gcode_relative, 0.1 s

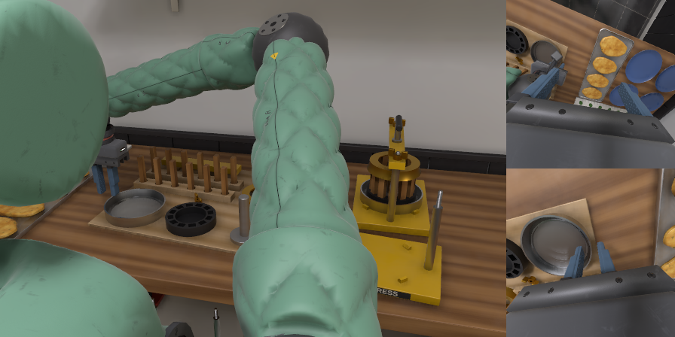R 782 244 58, 0 0 -100, 19 98 0, 26. L 697 377 316, 0 0 -100, 0 100 0, 110. Camera -158 -247 582, 89 14 -43, 15 -99 -2

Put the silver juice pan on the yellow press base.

T1 G91 G1 X0.2 Y-0.3 Z-8.4
